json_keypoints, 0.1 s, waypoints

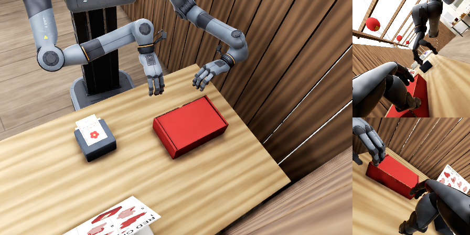R 444 94 123, 11 -1 -99, 99 -4 11, 76, tips 16 0 123, 28 93 125, 6 93 124, -17 93 121. L 503 282 113, 25 -55 -79, -16 79 -60, 43, tips 17 -17 124, 26 -76 124, 6 -77 124, -15 -76 121. Base. Camera 1091 -253 1055, -42 33 -84, 41 90 14
{"right": {"points": [431.7, 95.1, 242.0, 396.7, 96.4, 117.6, 492.0, 92.3, 127.7], "thumb": [16.4, 0.3, 123.4], "index": [27.8, 92.6, 124.6], "middle": [5.6, 92.8, 124.3], "ring": [-16.7, 92.8, 121.2]}, "left": {"points": [472.4, 348.1, 208.1, 497.5, 306.7, 93.8, 507.7, 257.0, 131.6], "thumb": [17.2, -16.7, 124.0], "index": [26.2, -76.1, 124.3], "middle": [5.6, -76.7, 124.5], "ring": [-15.2, -76.3, 121.0]}, "base": [0.0, 0.0, 0.000]}

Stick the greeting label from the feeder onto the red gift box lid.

{"right": {"points": [432.5, 94.4, 240.8, 397.6, 95.7, 116.5, 492.8, 91.6, 126.6], "thumb": [16.6, 0.4, 123.4], "index": [28.0, 93.1, 124.7], "middle": [5.6, 91.9, 124.9], "ring": [-16.5, 93.0, 121.2]}, "left": {"points": [473.7, 347.9, 207.0, 498.7, 306.2, 92.9, 508.8, 257.1, 130.2], "thumb": [17.3, -16.2, 124.1], "index": [26.4, -75.3, 124.7], "middle": [5.6, -76.2, 124.4], "ring": [-14.9, -76.4, 120.9]}, "base": [0.1, 0.0, -0.001]}
